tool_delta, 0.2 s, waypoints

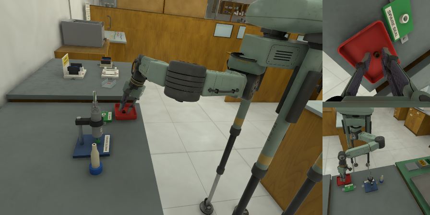R -129 436 800, -32 94 8, -90 -33 27, 26. Base. Camera 467, 5 46 89, 99 -11 0

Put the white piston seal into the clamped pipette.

R500500500500500500500 B500500500
